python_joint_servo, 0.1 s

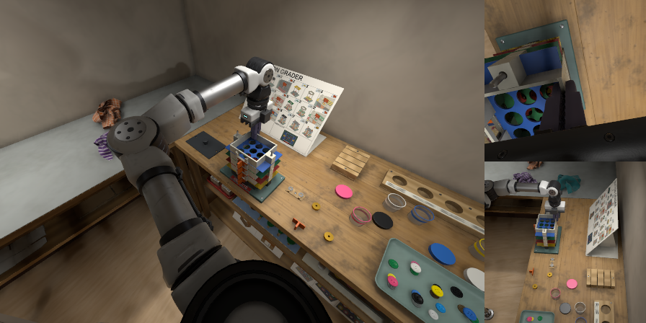R joints -52 100 85 91 80 95 -96, 785 56 159, 0 0 -100, 84 -55 0, 3. Torso joints 602. Base. Head 10 47. Camera 249 13 593, 67 11 -73, 17 -99 0
arm.servo_j([-0.906, 1.737, 1.479, 1.583, 1.403, 1.659, -1.682])
arm.gripper.move(0.003)
torso.move(0.602)
base.move(0.000, 0.000, 0.000)
head.move(0.169, 0.822)

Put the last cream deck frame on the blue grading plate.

arm.servo_j([-0.906, 1.737, 1.479, 1.581, 1.400, 1.661, -1.681])
arm.gripper.move(0.000)
head.move(0.172, 0.821)
